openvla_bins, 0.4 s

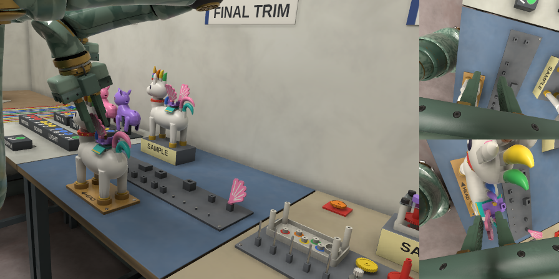R -247 -35 702, 17 86 49, 66 -46 59, 22. L -368 -147 886, -9 96 25, 67 -13 73, 30. Base. Camera 355, 8 -96 -25

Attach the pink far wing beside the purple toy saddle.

129 95 110 125 127 130 51 128 128 128 128 128 128 69 128 128 128
